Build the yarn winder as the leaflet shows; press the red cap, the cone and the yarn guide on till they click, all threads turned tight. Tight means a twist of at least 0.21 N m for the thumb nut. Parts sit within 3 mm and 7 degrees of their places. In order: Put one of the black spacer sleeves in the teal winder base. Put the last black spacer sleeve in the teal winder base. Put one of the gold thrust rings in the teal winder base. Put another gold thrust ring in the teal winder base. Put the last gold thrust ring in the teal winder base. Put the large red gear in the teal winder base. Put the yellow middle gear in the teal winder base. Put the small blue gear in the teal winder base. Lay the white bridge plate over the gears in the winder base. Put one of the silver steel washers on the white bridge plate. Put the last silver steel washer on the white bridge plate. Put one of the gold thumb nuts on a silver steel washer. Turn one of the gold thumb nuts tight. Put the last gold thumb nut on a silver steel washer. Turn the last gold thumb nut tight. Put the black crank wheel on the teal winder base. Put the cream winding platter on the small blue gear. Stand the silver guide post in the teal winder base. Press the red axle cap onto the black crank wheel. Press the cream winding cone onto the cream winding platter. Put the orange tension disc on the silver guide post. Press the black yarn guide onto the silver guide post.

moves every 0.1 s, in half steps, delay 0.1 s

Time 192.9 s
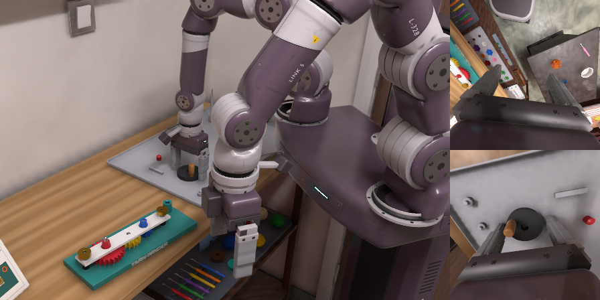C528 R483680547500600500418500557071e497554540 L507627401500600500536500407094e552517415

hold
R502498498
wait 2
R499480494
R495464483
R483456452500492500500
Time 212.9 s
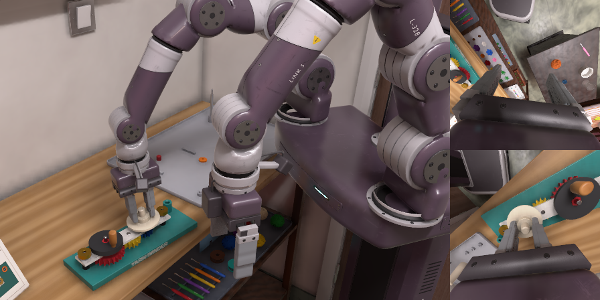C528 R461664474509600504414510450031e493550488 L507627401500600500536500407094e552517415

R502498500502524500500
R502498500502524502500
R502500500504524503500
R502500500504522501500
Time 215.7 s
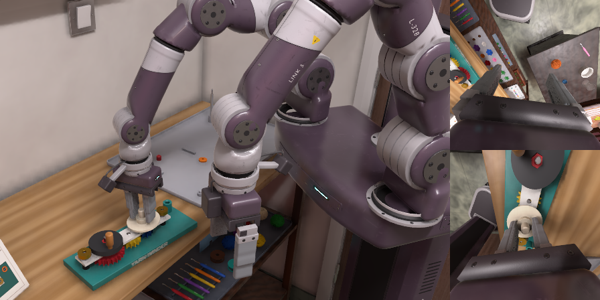C528 R461665474505600503408504538031e494550488 L507627401500600500536500407094e552517415

R502500500
R502504500
R502506500
R502506500
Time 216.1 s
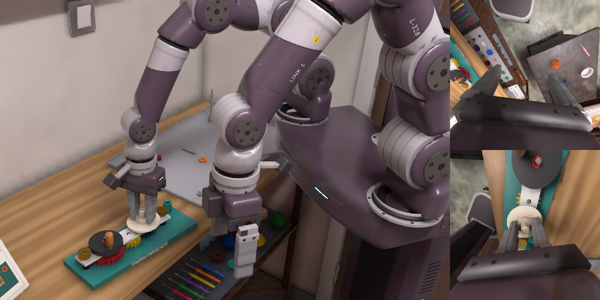C528 R461665474500600500407500538031e494549488 L508627401500600500536500407094e552517415

R502506500
R502506500
hold
hold
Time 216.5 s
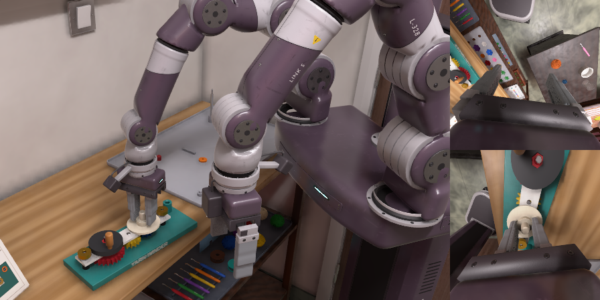C528 R461667474500600500408500538031e494550488 L508627401500600500536500407094e552517415

hold
R502502500500500500510
R502496500
R502484500
R501468504
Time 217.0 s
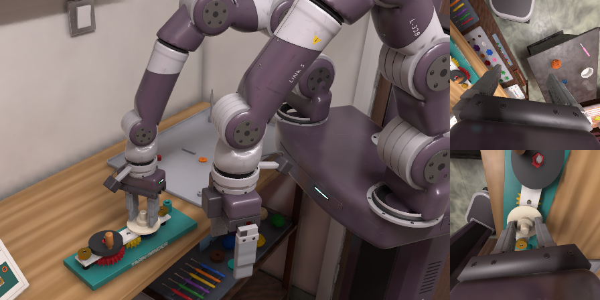C528 R461667474500600500407500538041e494550488 L507627401500600500536500407094e552517415

R508450524
R513438547500498500500
R519444579502494498500
R523458602502492498500
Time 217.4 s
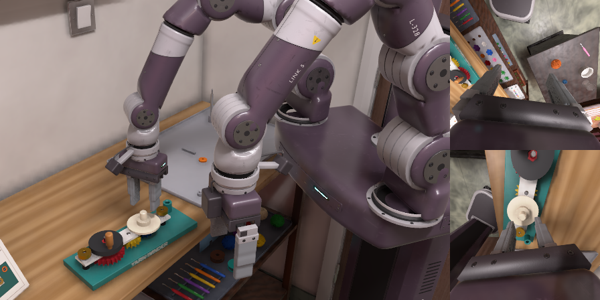C528 R462657479500600500407500537041e498542493 L507627401500600500536500407094e552517415

R527472615502492498500
R528482619504492499484
R530488620504492499500
R530490620505492497500
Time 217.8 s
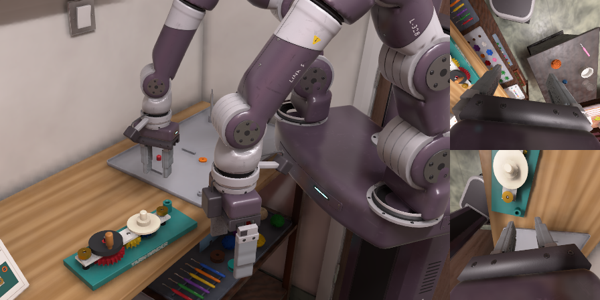C528 R467651503500600501405500532039e503534507 L507627401500600500536500407094e552517415

R530490620505490497500
R530490620504490499500
R528490619506492499500
R530492620506492499500
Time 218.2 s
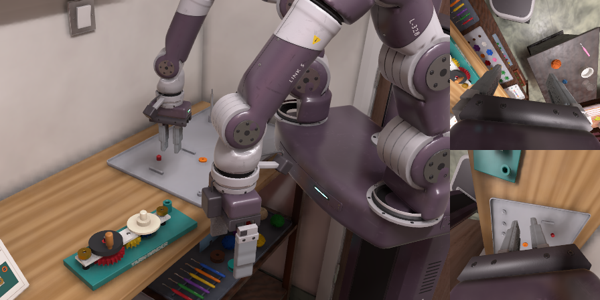C528 R473649528501600502403500525025e507531521 L507627401500600500536500407094e552517415

R530492620504490499500
R530490620504490499500
R528490619506492499500
R530490620506492499500
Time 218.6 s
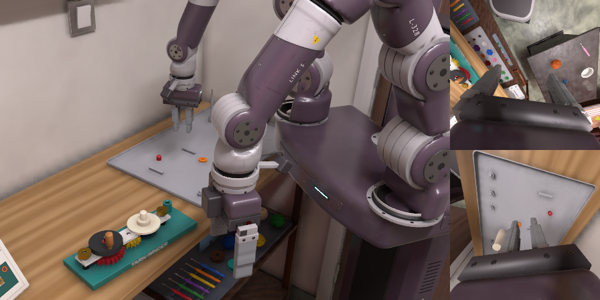C528 R479647554501600503402500519025e511531534 L507627401500600500536500407094e552517415

R530490620506492499500
R529490622504492499500
R529492622504490499500
R530492620506490499500
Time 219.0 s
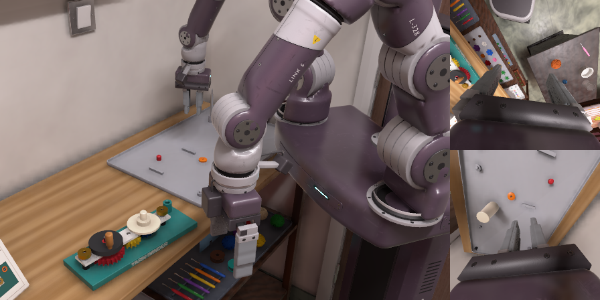C528 R485645580500600506401500513025e515533547 L507627401500600500536500407094e552517415

R530490620506492499500
R530490620504492499500
R530494620504492499500
R528496618506492499500
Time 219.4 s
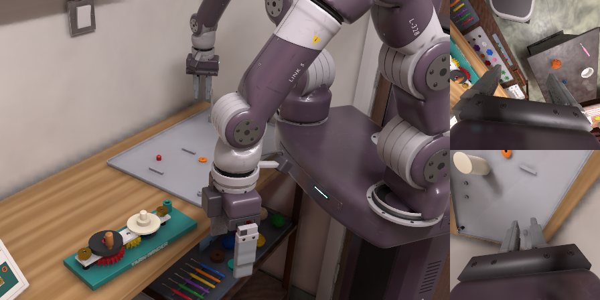C528 R491644606500600507400500506025e519538560 L507627401500600500536500407094e552517415

R527502611506492499500
R525506601504492499500
R518514573
R512516541504498501500
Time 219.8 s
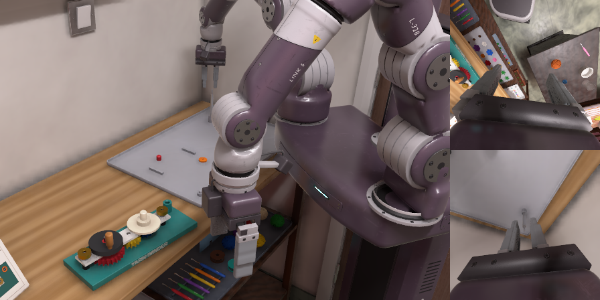C528 R496644629500600509400500500025e521549572 L507627401500600500536500407094e552517415

R507510518
hold
hold
hold
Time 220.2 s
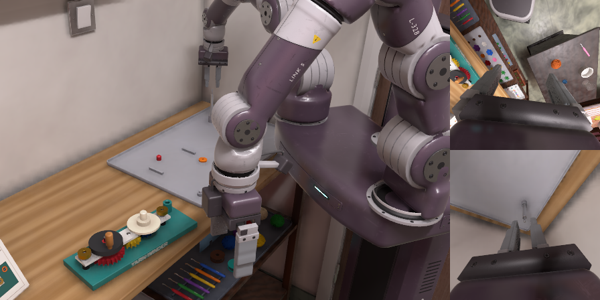C528 R497647635500599510400500499025e522553576 L507627401500600500536500407094e552517415

R502522502
R502544502
R502556500
R500560498
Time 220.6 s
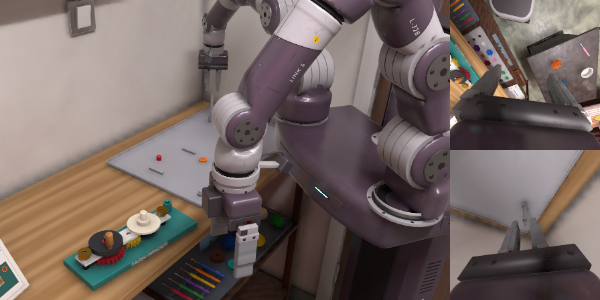C528 R497652636500599510400500499025e521556577 L508627401500600500536500407094e552517415

R500560498
R502554498
R502538498
R502520498
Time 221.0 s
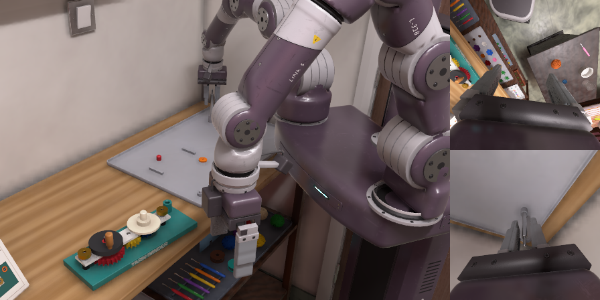C528 R497665636500599510400500499025e520565580 L507627401500600500536500407094e552517415

hold
hold
hold
R500498498500500500475
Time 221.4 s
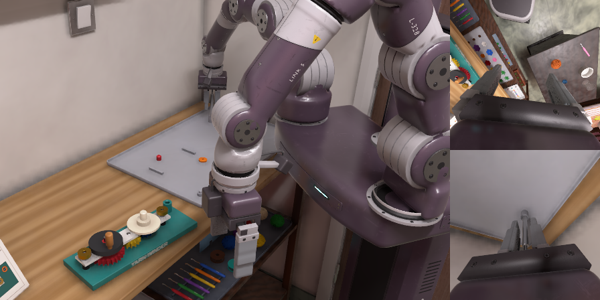C528 R498668636500599511400500499025e520567580 L507627401500600500536500407094e552517415

hold
hold
hold
hold
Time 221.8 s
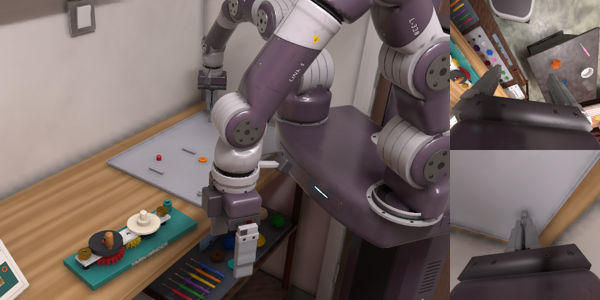C528 R497668636500599511400500499009e520567580 L507627401500600500536500407094e552517415

hold
R502478500
R501456496
R497440475
R492438447
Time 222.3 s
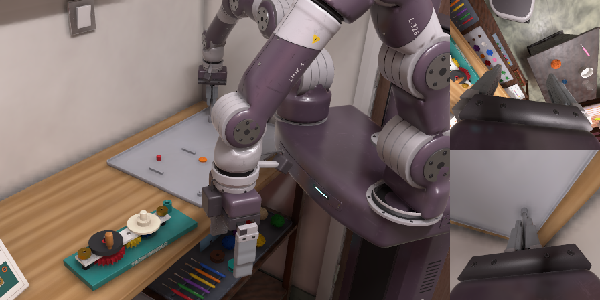C528 R497662635500599511400500499009e520563580 L507627401500600500536500407094e552517415

R486456414
R482476391
R480490380
R479494378
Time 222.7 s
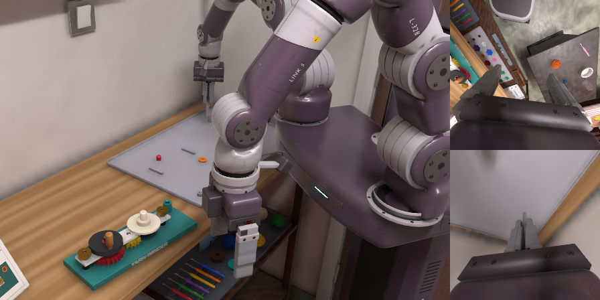C528 R494654619500599512400500499009e519549569 L508627401500600500536500407094e552517415

R479494378
R481494378
R481496376498498500500
R479496376
